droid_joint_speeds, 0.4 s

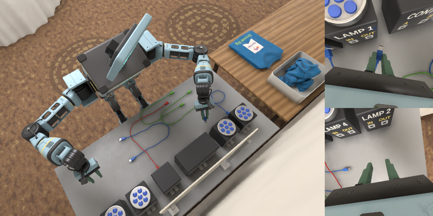R joints 134 74 -87 103 87 -85 29, 545 -441 161, 34 1 -94, 0 -100 -1, 36. L joints 114 53 -74 100 74 -74 17, 624 270 99, 43 -16 -89, -48 -87 -8, 15. Torso joints 311. Base. Camera 917 -229 1233, -40 26 -88, 61 79 -4

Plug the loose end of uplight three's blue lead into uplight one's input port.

[0.01, 0.00, 0.00, 0.00, 0.00, -0.01, 0.00, 0.67, -0.09, 0.21, -0.01, 0.11, -0.20, -0.03, 0.70, 1.00, -0.003, 0.000, 0.000, 0.000]
